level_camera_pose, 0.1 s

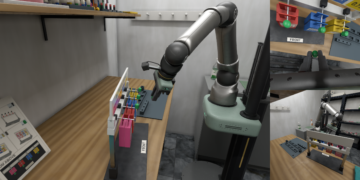R 86 310 684, -25 89 38, -8 -41 91, 14. Base. Camera 573, 0 38 92, 100 -1 0
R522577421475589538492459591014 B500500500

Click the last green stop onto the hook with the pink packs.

R516575409461587529501469595000
